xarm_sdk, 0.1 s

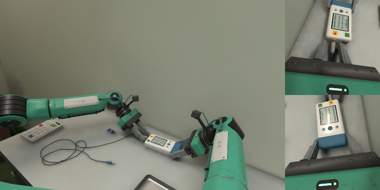R 692 -330 19, -1 75 -66, 100 0 0, 70. L 703 -182 20, 0 -79 -62, -100 -1 0, 32. Camera 159 -461 458, 81 44 -38, 49 -87 3
right.set_servo_cartesian([691.7, -329.9, 19.0, -179.6, -48.4, 89.9])
right.set_gripper_position(539)
left.set_servo_cartesian([703.1, -182.4, 20.0, 179.7, -51.8, -89.5])
left.set_gripper_position(245)

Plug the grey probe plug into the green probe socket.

right.set_servo_cartesian([691.6, -330.1, 18.6, -179.6, -48.4, 90.0])
right.set_gripper_position(462)
left.set_servo_cartesian([703.4, -181.8, 20.6, 179.7, -51.8, -89.5])
left.set_gripper_position(21)
